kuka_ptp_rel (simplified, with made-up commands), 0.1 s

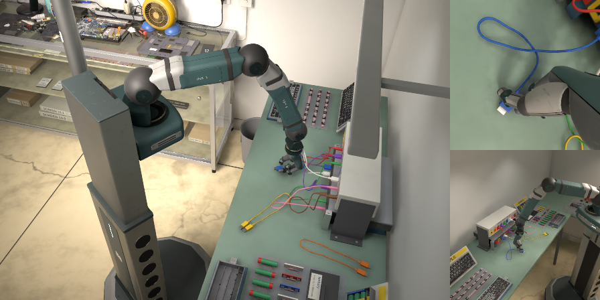R joints 30 74 82 24 13, 492 -220 14, -45 41 -80, 59 -54 -60, 0, tips 58 48 114, 20 45 120, 5 40 64. Torso joints 838. Base. Camera -428 -981 1255, 46 56 -69, 77 -63 0

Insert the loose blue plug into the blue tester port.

PTP_REL {A1 0.03, A2 0.37, A3 -0.23, A4 -0.14, A5 -0.03}
